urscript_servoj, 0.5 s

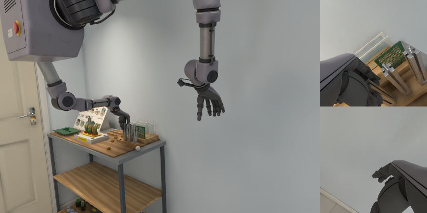R joints -65 130 103 -25 -22 153, 487 -386 280, 0 0 -100, 100 0 0, 96, tips 15 -12 123, 26 105 124, 5 106 125, -16 106 122, -40 102 103. L joints 13 0 76 1 -52 -1, 561 272 121, 0 0 -100, -100 1 0, 17, tips 14 -30 125, 22 -61 126, 5 -61 126, -11 -40 66, -27 -38 59. Torso joints 699. Base. Camera -299 -806 453, 75 65 -14, 65 -76 -4
servoj([-1.1330, 2.2655, 1.7959, -0.4284, -0.3917, 2.6757]) # right
rq_move(0) # right
set_thumb([0.015, -0.012, 0.123]) # right
set_index([0.026, 0.105, 0.124]) # right
set_middle([0.005, 0.106, 0.125]) # right
set_ring([-0.016, 0.106, 0.122]) # right
set_little([-0.040, 0.102, 0.103]) # right
servoj([0.2302, 0.0054, 1.3196, 0.0163, -0.9024, -0.0166]) # left
rq_move(211) # left
set_thumb([0.014, -0.030, 0.125]) # left
set_index([0.022, -0.061, 0.126]) # left
set_middle([0.005, -0.061, 0.126]) # left
set_ring([-0.011, -0.040, 0.066]) # left
set_little([-0.027, -0.038, 0.059]) # left
set_torso([0.699])
set_base([0.000, 0.000, 0.0000])

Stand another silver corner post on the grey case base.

servoj([0.2246, 0.0069, 1.4140, 0.0170, -0.9913, -0.0151]) # left
rq_move(255) # left
set_thumb([0.018, -0.056, 0.115]) # left
set_index([0.021, -0.048, 0.121]) # left
set_middle([0.005, -0.049, 0.120]) # left
set_ring([-0.011, -0.040, 0.061]) # left
set_little([-0.027, -0.038, 0.055]) # left
